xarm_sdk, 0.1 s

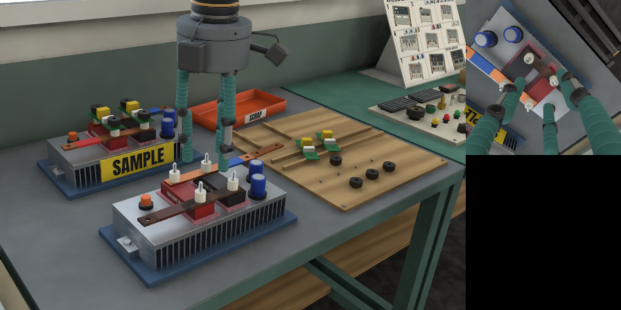R 421 -391 158, -1 1 -100, 6 100 1, 53. Camera 829 139 494, -58 -68 -45, -78 63 6
arm.set_servo_cartesian([420.7, -391.2, 158.2, 179.5, -0.4, 176.6])
arm.set_gripper_position(350)

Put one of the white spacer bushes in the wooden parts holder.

arm.set_servo_cartesian([441.8, -383.9, 136.2, 179.3, 0.0, 180.1])
